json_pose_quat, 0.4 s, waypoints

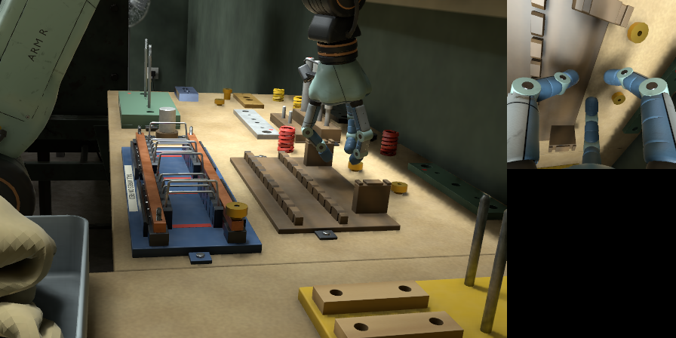R 509 113 56, 20 5 -98, 96 -23 18, 35, tips 0 -26 146, 22 12 146, -22 13 146. Base. Camera 131 -752 304, 25 92 -30, 97 -24 7
{"arm": {"position": [0.509, 0.113, 0.056], "rotation": [0.042, 0.778, 0.619, 0.096], "gripper": 0.035, "thumb": [0.000, -0.026, 0.146], "index": [0.022, 0.012, 0.146], "middle": [-0.022, 0.013, 0.146]}, "base": [0.000, 0.000, 0.000]}

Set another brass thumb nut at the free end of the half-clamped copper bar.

{"arm": {"position": [0.547, 0.162, 0.041], "rotation": [0.075, 0.567, 0.816, 0.086], "gripper": 0.036, "index": [0.023, 0.012, 0.146]}}
